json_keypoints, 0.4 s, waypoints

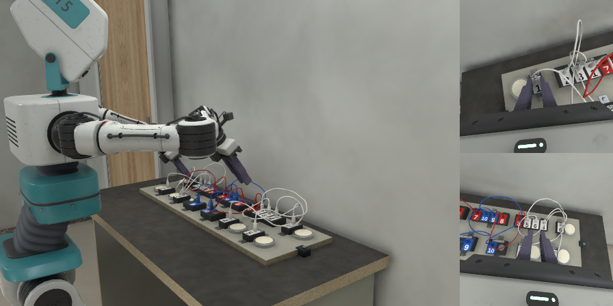R 554 -234 180, 58 -1 -82, 0 -100 2, 18. L 644 306 60, 56 -7 -82, -13 -99 0, 21. Base. Camera -234 -1322 554, 55 81 -21, 82 -56 -3
{"right": {"points": [484.6, -232.6, 278.0, 554.0, -215.1, 179.8, 553.9, -253.5, 180.4]}, "left": {"points": [576.5, 314.7, 158.3, 641.5, 285.8, 59.6, 646.9, 326.0, 59.7]}, "base": [0.0, 0.0, 0.000]}

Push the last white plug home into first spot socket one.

{"right": {"points": [484.9, -232.8, 277.8, 554.3, -215.3, 179.6, 554.2, -253.8, 180.2]}, "left": {"points": [572.2, 315.5, 164.5, 636.6, 284.2, 65.6, 642.7, 329.4, 65.8]}}
